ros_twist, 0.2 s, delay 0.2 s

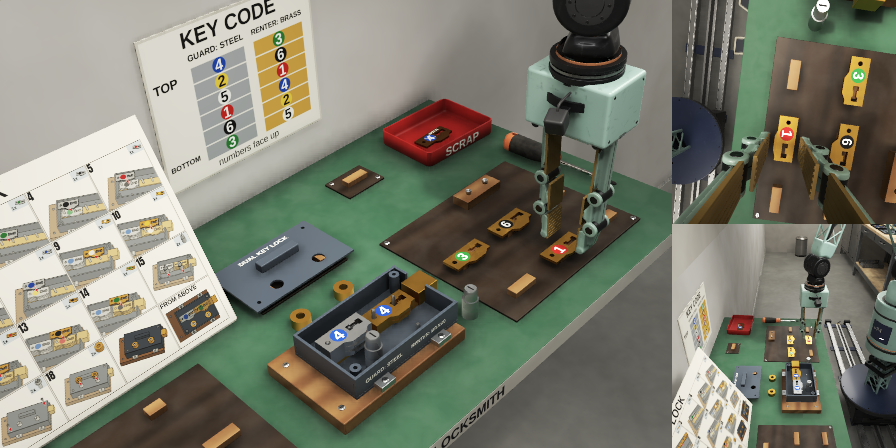R 604 -73 51, 0 0 -100, 86 -52 0, 43. Base. Camera 619 887 750, 26 -77 -59, -96 -26 -8

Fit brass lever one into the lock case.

twist: {linear: {x: 0.000, y: 0.000, z: -0.007}, angular: {x: 0.00, y: 0.00, z: 0.00}}
gripper: {position: 0.043}
cmd_vel: {linear: {x: 0.000, y: 0.000}, angular: {z: 0.00}}
